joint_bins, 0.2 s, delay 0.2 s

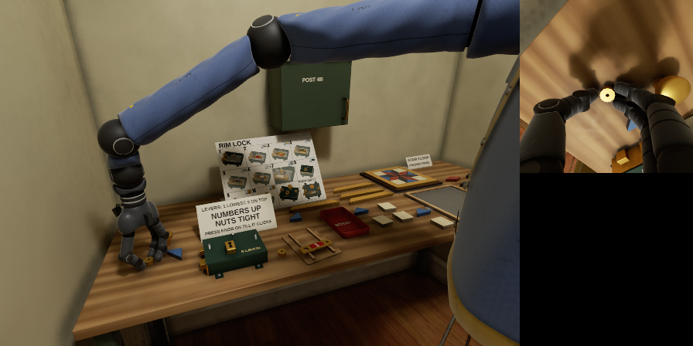R joints 93 -10 -124 64 -60 17 -120, 831 216 22, 0 -1 -100, 30 -95 1, 25, tips 0 -25 176, 15 22 178, -15 22 177. Torso joints 722. Base. Camera 160 427 484, 66 -68 -34, -73 -68 -5

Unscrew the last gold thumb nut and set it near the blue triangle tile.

131 129 129 130 127 129 129 70 128 126 128 128 127 128 128 129 128 128 128 128 128
